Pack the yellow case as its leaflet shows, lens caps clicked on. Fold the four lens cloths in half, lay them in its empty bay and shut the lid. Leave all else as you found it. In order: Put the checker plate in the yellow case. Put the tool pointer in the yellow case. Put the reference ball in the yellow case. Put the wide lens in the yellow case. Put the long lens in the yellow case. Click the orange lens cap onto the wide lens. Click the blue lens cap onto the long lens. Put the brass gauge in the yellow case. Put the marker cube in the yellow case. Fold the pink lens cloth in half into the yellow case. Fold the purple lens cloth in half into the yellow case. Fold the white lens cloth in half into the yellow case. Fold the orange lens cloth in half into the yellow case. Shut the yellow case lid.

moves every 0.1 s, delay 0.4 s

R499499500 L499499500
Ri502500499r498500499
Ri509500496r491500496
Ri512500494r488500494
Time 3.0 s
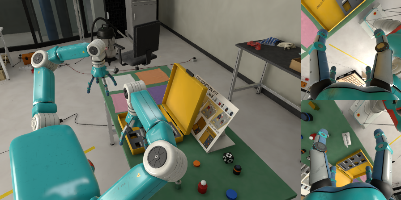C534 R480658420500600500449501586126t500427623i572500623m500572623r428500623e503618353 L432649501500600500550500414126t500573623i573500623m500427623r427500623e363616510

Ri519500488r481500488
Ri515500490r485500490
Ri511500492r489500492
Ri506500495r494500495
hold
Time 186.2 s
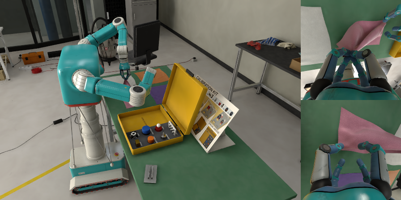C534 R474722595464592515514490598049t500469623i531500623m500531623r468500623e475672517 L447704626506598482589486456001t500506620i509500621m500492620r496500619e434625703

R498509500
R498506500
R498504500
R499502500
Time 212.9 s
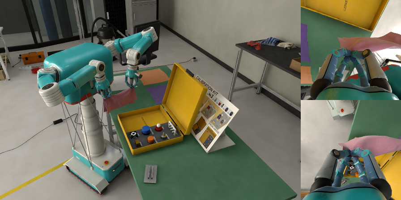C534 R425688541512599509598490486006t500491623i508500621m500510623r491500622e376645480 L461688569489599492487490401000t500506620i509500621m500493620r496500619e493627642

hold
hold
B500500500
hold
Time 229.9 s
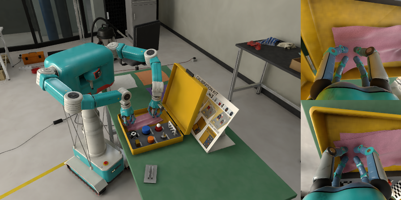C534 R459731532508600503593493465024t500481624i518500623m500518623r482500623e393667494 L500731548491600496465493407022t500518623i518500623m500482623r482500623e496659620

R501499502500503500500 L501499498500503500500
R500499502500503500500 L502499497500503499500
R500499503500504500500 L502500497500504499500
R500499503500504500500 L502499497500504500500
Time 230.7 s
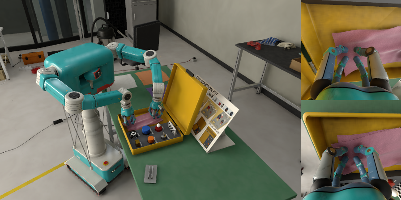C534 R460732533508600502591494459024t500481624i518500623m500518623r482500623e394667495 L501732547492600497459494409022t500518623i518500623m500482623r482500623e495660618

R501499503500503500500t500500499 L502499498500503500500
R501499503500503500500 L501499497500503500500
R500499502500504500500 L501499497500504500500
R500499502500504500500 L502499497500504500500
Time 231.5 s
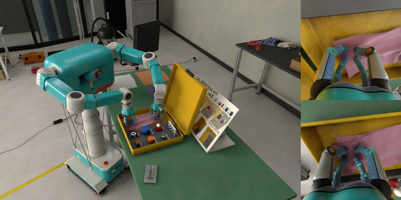C534 R461732535508600502586494450023t500482623i518500623m500518623r482500623e395668497 L503732544491600498450494414022t500518623i518500623m500482623r482500623e492662614

hold
hold
hold
R499500500 L500499500
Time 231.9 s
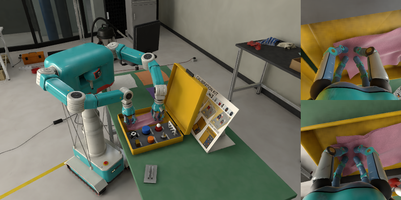C534 R461733536508600501584494446023t500482623i518500623m500518623r482500623e396668497 L504733543491600499446494416022t500518623i518500623m500482623r482500623e491663612

L500500500
L499501501
R500500501 L499501501
R500501501
Lm500499500
R499500499 L499501499
R499500497t500499500 L498501498i501500500
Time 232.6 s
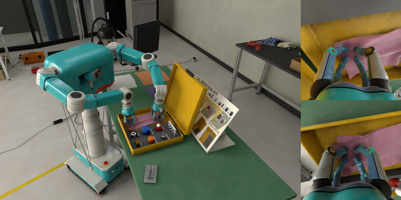C534 R461733536508600502584494446023t500482623i518500623m500518623r482500623e396668497 L504733543491600498446494416022t500518623i518500623m500482623r482500623e491663612

R498500496r499500500 L498500497m500499501
R498500496 L498500497i502500501
R498500497 L498500496
R499500497 L498500497i502500501m500499501
R499500496 L498500497i502500501
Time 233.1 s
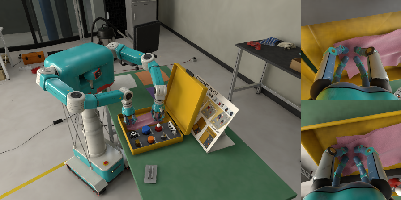C534 R461733536508600502584494446023t500482623i518500623m500518623r482500623e395668497 L504733542491600498447494416022t500518623i517500623m500483623r482500623e491663612

R498501496 L498500497m500499501
R498501496 L498500496i502500501
R498500496t500498501r498500501 L498501496
Li502500501
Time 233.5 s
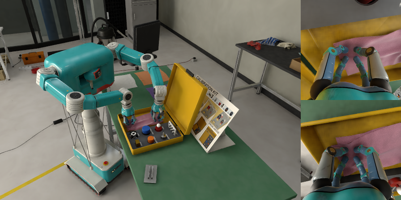C534 R461733534508600502584494446023t500482623i518500623m500518623r482500623e395668496 L503733541491600499446494416023t500518623i518500623m500482623r482500623e489663610

hold
Rr498500501
Rt500498501 Lm500498500
L500499500
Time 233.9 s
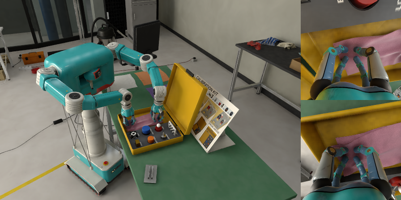C534 R460733533508600502584494446022t500483623i518500623m500518623r483500623e394668496 L503733540491600499446494416023t500518623i518500623m500482623r482500623e488664608

L499497500
L498495500
L499492502m500500501
L500490503499501500500i499500500m500501500
Rr498500501 L500492503499506500500i499500499
L499496502499511501500
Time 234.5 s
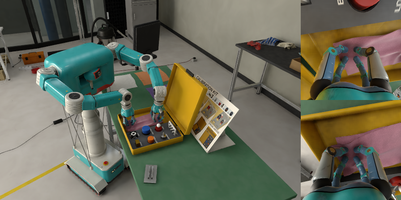C534 R460733532508600502584494446023t500482623i518500623m500518623r482500623e394668495 L503733539491600499446494416023t500518623i518500623m500481623r482500623e488664608

Rt500498502 L499498502499513501500
L500498503499513501500
L500498503499514501500
Rt500497501 L499498503499514501500
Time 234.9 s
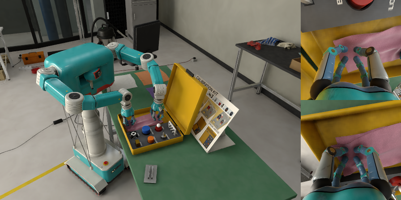C534 R460733532508600502584494446023t500482623i518500623m500518623r482500623e394668495 L502730540491600498443493418024t500518623i519500624m500481623r482500623e489662610

L499499503499513501500
L500499504499513501500
L500499504499514501500
L499498504499514501500
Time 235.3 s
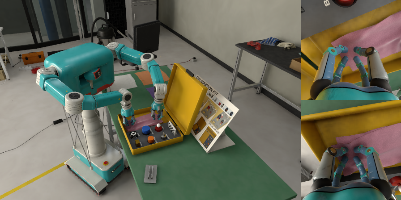C534 R460733532508600502584494446023t500483624i518500623m500518623r482500623e394668495 L502729541489599499428491431023t500518623i518500623m500481623r482500623e490662610

L499498503499513501500
L499499503499513501500
L499499503499514501500
Rt500497500 L499498503499514501500t500501500
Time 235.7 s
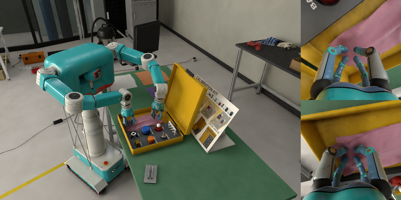C534 R460733532508600502584494446023t500482624i518500623m500518623r482500623e394668495 L502730542487599499416489447023t500518623i518500623m500481623r482500623e490663611

L499498504499513501500
L499499504499513501500
Rr499500501 L500499504499514501500
Rt500498501 L500499503499514501500
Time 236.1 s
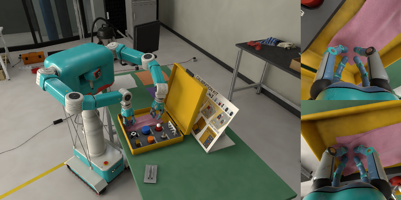C534 R460733532508600502584494446023t500482623i518500623m500518623r482500623e394668495 L502730543486599501408487462023t500518623i518500623m500481623r482500623e491663612

L500499503499513501500
L499499504499513501500i501500500m500499500r499500500
Rt500499501 L499498504499513501500
L499498504499513502500
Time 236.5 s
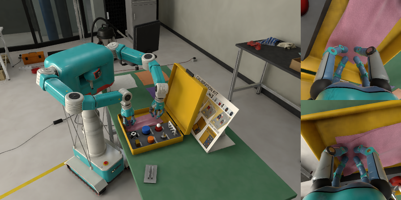C534 R460733532508600502584494446024t500481623i518500623m500518623r482500623e394668495 L502729545485599502403485482024t500519623i518500623m500481623r482500623e491663613

L500499503499514502500
Rr498500500 L500499503498514501500
Rt500499501 L499499503498513501500
L499498504499513501500
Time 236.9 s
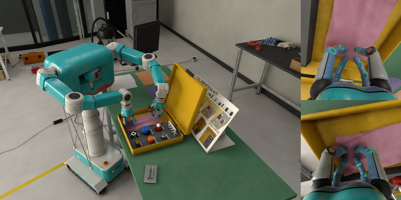C534 R460733532508600501584494446024t500481623i518500623m500518623r482500623e394668495 L502730546484599504401484502025t500519623i519500623m500481623r481500623e492664613

L499498503499513501500
Rt500499501 L499498503499514501500
L500499504499514501500
L500499504499513501500
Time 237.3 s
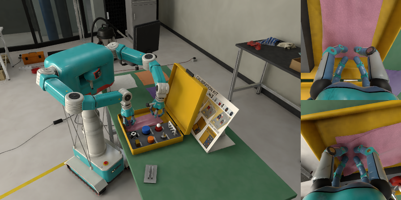C534 R460733532508600502584494446024t500481623i518500623m500518623r482500623e394668495 L502730547482598505405482525025t500519623i519500623m500481623r481500623e492664614

L499499503499513501500
L499499503499514501500t500501500i501500500r499500500
Rt500499500r500500501 L499499503499514501500
L499499503499513501500
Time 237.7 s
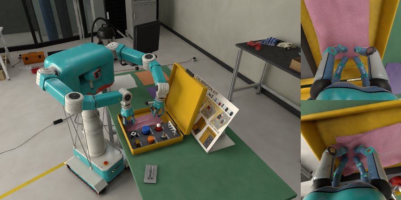C534 R460733532508600502584494446023t500482623i518500623m500518623r481500623e394668495 L502729549482598507411481542025t500519623i519500623m500480623r481500623e492664614

L499499502499513501500
L499500502499513501500
L499501503499511501500
Rr499500500 L499502503499509500500
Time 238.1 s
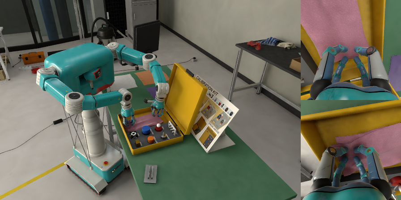C534 R460733532508600502584494446023t500482623i518500623m500518623r481500623e394668495 L502730550482598509423480561026t500520623i520500623m500480623r480500623e492664614

L500503503499505500500
L500505502
L500505501
L499503500
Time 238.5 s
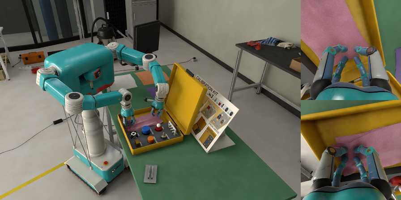C534 R460733532508600502584494446023t500482623i518500623m500518623r482500623e394668495 L502730551483598511436480574026t500520623i520500623m500480623r480500623e492665614

L499501500
Lm500499500
Lm500498501
hold
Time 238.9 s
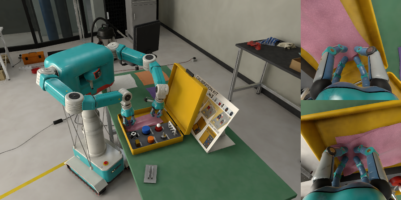C534 R460733532508600502584494446023t500482623i518500623m500518623r482500623e394668495 L502732552483598511440481577026t500520623i520500623m500481623r480500623e493666615

L499500501m500497501
L499501502497502500500
L499502503493503500500m500496502
L499502504490504500500m500496502
L499501503491503500500
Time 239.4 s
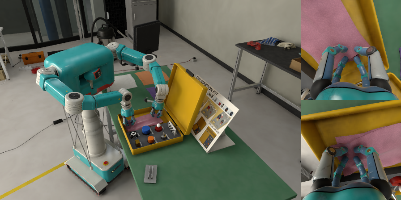C534 R460733532508600502584494446023t500482623i518500623m500518623r482500623e394668495 L502733552483598511440481577025t500520623i520500623m500482622r480500623e492666615

L499501502494502500500m500496502
L499502501498500500500t500501500i501500500m500495502r498500501
L499501500500496500500m500494502
Rt500500501 L499501499501492501500t500503500i503500500m500492502r495500501
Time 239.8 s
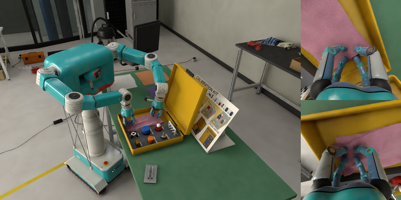C534 R460733532508600502584494446023t500482623i518500623m500518623r482500623e394668495 L502733552484599501443490582025t500520623i520500623m500481622r481500623e496666621

L499501498501491501500m500491502r494500501
L499501498500491500500t500503500i504500500m500490502r492500501
L499501497500491500500m500489501r492500501
Rt500499500 L500501498501492500500t500503499i504500500m500488501r491500501
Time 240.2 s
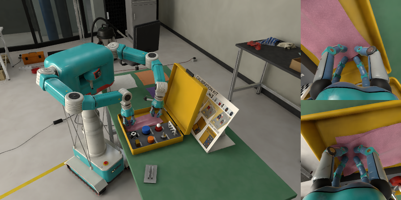C534 R460733532508600502584494446023t500482623i518500623m500518623r482500623e394668495 L502733552484599498441492580027t500521623i521500623m500480623r481500623e497666624

L500501498501493500500t500503500m500488502r491500502
Rt500498500 L500501498501493500500t500504500i504500500m500487502r490500502
L500501498500494500500t500503500r490500502
L499502498500494500500t500504500i504500500m500487501r488500501
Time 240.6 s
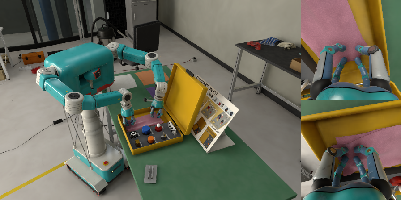C534 R460733532508600502584494446022t500483623i518500623m500518623r482500623e394668495 L501733551484599496431492572035t500524623i524500623m500476622r476500622e497666624

L500502499501494500500m500488501r489500501
L500501499501495501500t500504500i504500500m500488501r487500501
L500501499501495501500t500503500m500489501
L500502499500496500500t500504500i504500500m500488501r488500501
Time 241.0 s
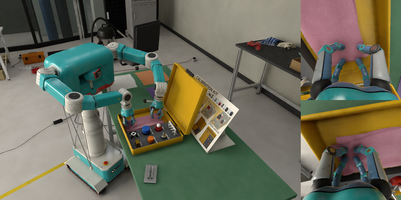C534 R460733532508600502584494446023t500482623i518500623m500518623r482500623e394668495 L501733550485599495425492566044t500528623i528500623m500470623r472500623e497666623

L500502499500496500500t500503500m500490501
L500502498501496500500t500504500i505500500m500489501r489500501
Rt500498501 L500502498501496501500t500503500
L499501499500496501500t500504500i505500500m500490500r489500501
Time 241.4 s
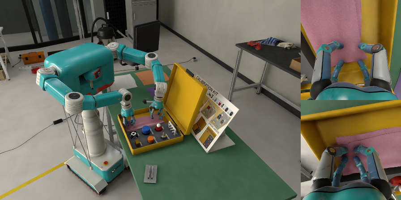C534 R460733532508600502584494446023t500482623i518500623m500518623r482500623e394668495 L501732549485599495420491559056t500532623i532500623m500464623r464500623e496666622

L500502499500496501500t500503500
L500502499501497500500m500493500
Lm500495501r493500501
Lm500498501r495500501
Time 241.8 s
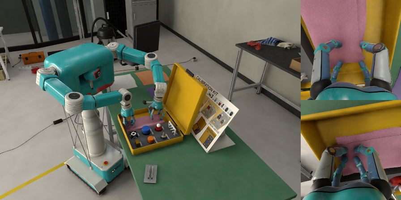C534 R460733532508600502584494446023t500482623i518500623m500518623r482500623e394668495 L501732547485599494417491555065t500537623i537500623m500459623r459500623e496666621

Lm500499501r497500501
Lm500500501
Lm500501500r498500500
R500498500 L500499501m500502500r499500500
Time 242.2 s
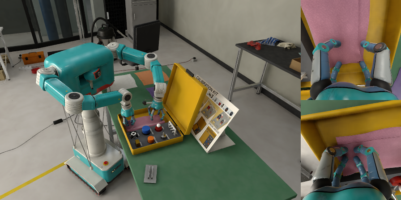C534 R460733532508600502584494446023t500482623i518500623m500518623r482500623e394668495 L501732547486599494415491552071t500539623i539500623m500455623r456500623e496666620

R500495500500500499500t500497501i501500500m500501500r498500501 L499496502500499501500t500501500m500502500r499500500
R500491500t500497501 L499490502500498500500m500502500r501500500
R499487501500499499500i502500500m500502500r498500500 L498484501t500501500i501500500m500502500r503500500
R499483501500498499500t500499499i502500500 L497479502501498499500m500502500
R499481501500498499500t500498499i504500500m500504500r497500499 L497478504502498499500t500502500i502500500m500501500r502500500
R498482502501498498500r497500500 L494479512502498499500
R497484503501498498500t500497500i504500500m500504500r496500500 L491481521501498499500t500503500i503500500m500498500r498500500
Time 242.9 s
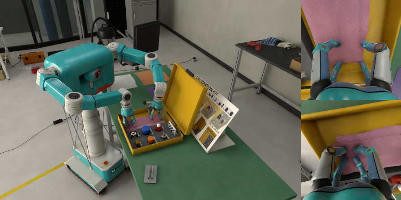C534 R460731532509600502584494446026t500480624i519500623m500519623r481500624e393667495 L501731547486599494415491551069t500540623i539500623m500457623r456500623e496665621

R497487502500498499500t500496500i504500500m500505500r495500500 L488488530501498499500
R498490503500497499500t500496500i504500500 L487494536501498498500t500503500i504500500m500497500r497500500
R498493503501497499500t500495500i505500500m500505500r495500500 L486498539501498498500
R497493503501497499500r496500500 L486498539501498499500t500503500i503500500m500497500r497500500
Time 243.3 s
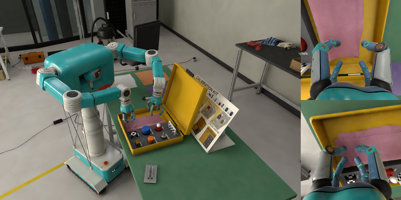C534 R460724533510599502585492449031t500478623i522500623m500522623r478500623e392664494 L499722549488599496413491549069t500541623i541500623m500458623r458500624e497659623

R497494503500498499500t500495500i506500500m500505500r495500500 L486498539501498499500i502500500
R497494503500498498500i504500500r496500500 L486498539501498499500t500503500i503500500m500496500r497500500
R497494503500497498500t500495500i506500500m500506500r494500500 L486498540501498499500
R497494502500497499500i504500500m500504500r496500500 L487498540t500504500i504500500m500496500r496500500
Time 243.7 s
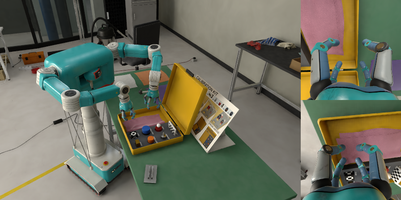C534 R459720534512599504587491452040t500473623i526500623m500527623r474500623e392662492 L495719564491600497411493546075t500544623i544500623m500456623r456500624e502655638

R498495503501498499500t500495500i506500500m500506500r494500500 L493499539501499498500t500504500i504500500m500496500r496500500
R498495503501498499500i504500500m500504500r496500500 L501500539501499498500t500504500i504500500r496500500e496490535
R498496502t500495500i505500500m500505500r495500500 L511502537t500506500i507500500m500494500r493500500
R498496502 L519503535501500499500t500503500i504500500m500496500r496500500
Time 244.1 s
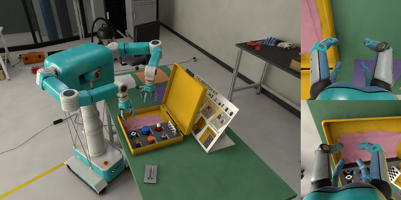C534 R458718535514599504589489455051t500468623i532500623m500532623r468500623e390661491 L489719581493600497410495543081t500547623i547500623m500453623r453500624e504653653

R499497502500500499500t500495500i505500500m500505500r495500500 L524504534t500508500i508500500m500492500r492500500
R499498501 L525504532501500498500t500503500i503500500m500497500r497500500
R498498500t500496500i505500500m500505500r495500500 L525504532t500509500i509500500m500491500r491500500
R499498501t500497500m500504500r496500500 L525505532t500502500i503500500m500497500r497500500
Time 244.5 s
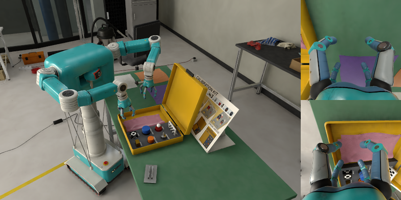C534 R457717535515599506590489458060t500463623i537500623m500537623r463500623e390661491 L489719595495600498409496542089t500551623i551500623m500449624r449500624e503649669

R499498502500500499500t500496500i505500500m500505500r495500500 L523507531501500498500t500509500i510500500m500490500r490500500
L522509528t500508500i508500500m500491499r492500499
L516510520m500493499
Rt500499500 L510511512
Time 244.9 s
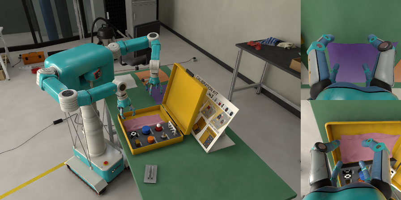C534 R457716536516599506590488458071t500458623i542500623m500542623r458500623e390661491 L501722611497600499409498542104t500559623i558500623m500442624r442500624e500649682

L505512506
L503513504r499500500
L501511502
L500510502
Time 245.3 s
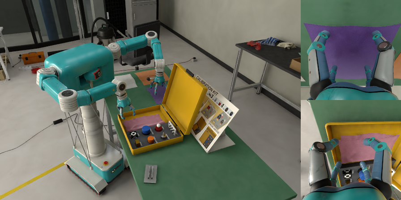C534 R457716536517598506590487458079t500454623i546500623m500546623r454500623e389661490 L511726622499600500409499542124t500569623i568500623m500432623r432500623e496649690

L500507501e501499499
L500504501
L500501500
hold
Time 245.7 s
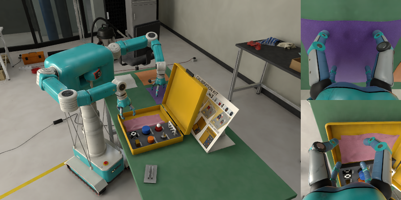C534 R457716536517598506590487458079t500454623i547500623m500546623r454500623e389661490 L513731624499600500409499542125t500569623i569500623m500431623r431500623e497651690

hold
L500498501
hold
L500500501
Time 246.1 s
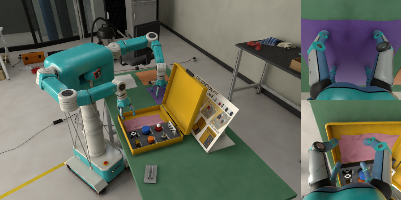C534 R457716536517598506590487458079t500454623i547500623m500546623r454500623e389661490 L513735624499600500409499542125t500569623i569500623m500431623r431500623e497651689

L499501500
L499501500
L499501500
L497502499
L493501497
L488501495i501500499
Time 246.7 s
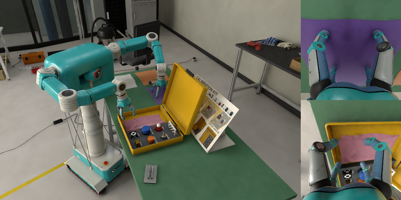C534 R457716536517598506590487458079t500454623i547500623m500546623r454500623e389661490 L513735624499600500409499542125t500569623i569500623m500431623r431500623e497651689

L484501493i502500499
L480501491
L478501489i503500499m500501501
L477501488i503500499r502500500
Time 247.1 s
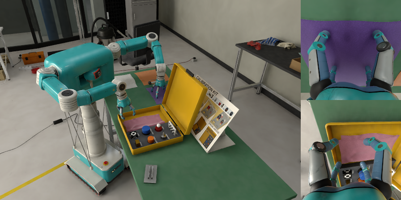C534 R457716536517598506590487458079t500454623i547500623m500546623r454500623e389661490 L512735624499600499409500541126t500569623i568500624m500430623r430500623e497651689

L476501488t500501499
L475501488i503500499
L475501488i503500500r501500501
L476501489m500503501
